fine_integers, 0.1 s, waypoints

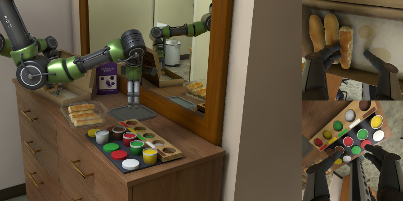R 474 -440 1098, 0 0 -100, -61 -79 0, 58, tips 0 -38 145, 12 37 146, -12 37 146. L 526 335 927, -2 18 -98, 10 -98 -18, 54, tips 0 36 145, 12 -36 146, -12 -36 146. Base. Camera -336 -1530 1588, 60 73 -34, 78 -63 2
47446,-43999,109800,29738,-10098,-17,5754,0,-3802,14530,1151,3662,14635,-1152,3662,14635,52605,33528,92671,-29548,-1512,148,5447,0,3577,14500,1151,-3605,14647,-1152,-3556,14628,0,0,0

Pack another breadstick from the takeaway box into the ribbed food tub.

47531,-43988,109783,29736,-10097,-19,5700,0,-3827,14532,1151,3640,14659,-1152,3640,14659,52677,32935,92412,-28633,-1460,244,4322,0,3077,14500,1151,-3007,14653,-1151,-2951,14634,-15,15,4
